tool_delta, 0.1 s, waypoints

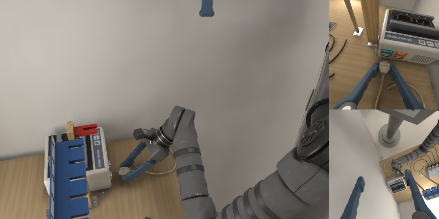R 100 336 804, 0 100 0, 0 0 -100, 124. L -118 842 664, -68 72 -16, -24 0 97, 30. Camera 883, 0 66 75, 100 0 0

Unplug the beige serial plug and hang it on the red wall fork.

R500500500 L513496487499508501490
